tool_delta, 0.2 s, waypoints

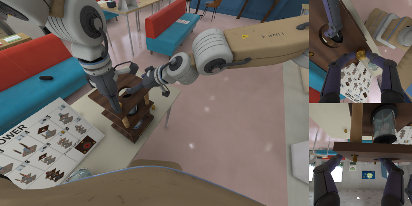R -78 326 343, -66 62 44, -55 0 -83, 89, tips 0 -53 146, 0 52 147. L -123 296 204, 0 100 0, 41 -1 -91, 21, tips 0 20 145, 0 -17 145. Base. Head 4 54. Camera 635, 0 81 59, 100 0 0

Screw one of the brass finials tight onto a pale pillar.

R501499500500500500499t500500500i500500500 L500501504500500553485t500478491i500532484 B500500500 E500500
